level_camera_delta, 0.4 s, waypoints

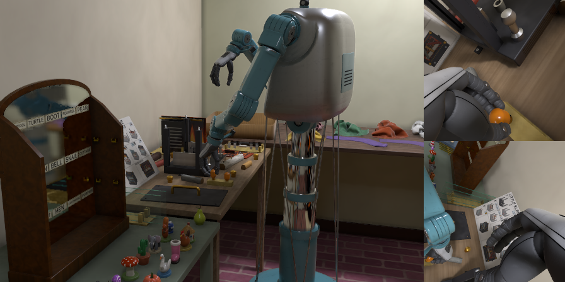R 50 212 2113, 0 100 -1, -86 0 -51, 40, tips 15 20 125, 23 74 126, 6 74 125. L 7 591 2013, 26 95 -16, 81 -31 -50, 19, tips 15 -30 124, 24 -64 125, 6 -64 125. Base. Camera 644, 0 22 98, 100 0 0

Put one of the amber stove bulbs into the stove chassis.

R500500500500500500501t500500500i500500500m500500500 L500431500500500500485t501491498i499504499m500505498 B500500500
